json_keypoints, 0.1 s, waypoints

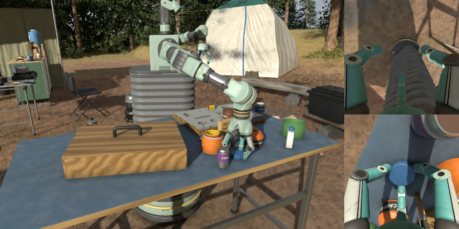R 313 -747 15, 0 0 -100, -52 85 0, 48, tips 0 -32 146, 29 17 146, -27 15 146. L 303 385 241, 0 1 -100, 96 -28 0, 85, tips 0 51 147, 44 -26 146, -44 -25 147. Base. Camera 58 -1594 462, 0 95 -32, 100 0 -2
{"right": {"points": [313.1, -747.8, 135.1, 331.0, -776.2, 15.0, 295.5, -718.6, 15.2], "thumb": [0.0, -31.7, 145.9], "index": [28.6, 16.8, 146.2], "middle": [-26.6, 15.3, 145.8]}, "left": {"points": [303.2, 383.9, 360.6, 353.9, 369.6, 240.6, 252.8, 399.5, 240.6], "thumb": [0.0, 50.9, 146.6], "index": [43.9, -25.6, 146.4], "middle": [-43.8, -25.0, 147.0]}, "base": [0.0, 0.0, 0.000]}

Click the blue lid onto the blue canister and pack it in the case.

{"right": {"points": [313.3, -746.9, 145.1, 326.9, -770.1, 25.2, 299.6, -724.7, 25.0], "thumb": [0.0, -13.7, 139.2], "index": [5.0, 3.4, 135.9], "middle": [-3.6, 2.0, 134.9]}, "left": {"points": [303.3, 384.5, 360.3, 354.1, 370.4, 240.2, 252.4, 400.3, 240.5], "thumb": [0.0, 51.4, 146.6], "index": [44.2, -25.9, 146.4], "middle": [-44.2, -25.1, 147.0]}, "base": [0.0, 0.0, 0.001]}
